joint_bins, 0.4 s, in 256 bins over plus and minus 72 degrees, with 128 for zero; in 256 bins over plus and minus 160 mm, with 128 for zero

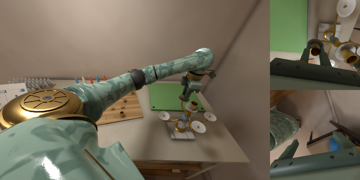R joints -2 8 25 113 139 139 72, 304 -399 772, 0 0 -100, 58 -82 0, 110. L joints 77 22 -54 72 118 -141 -136, 574 185 1011, -1 1 -100, -77 -64 0, 27. Torso joints 345. Base. Head 50 41. Camera 117 65 1389, 48 58 -66, 77 -64 0

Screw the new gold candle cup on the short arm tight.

128 128 128 128 128 128 128 255 124 126 135 129 128 121 110 41 128 128 128 128 128 128
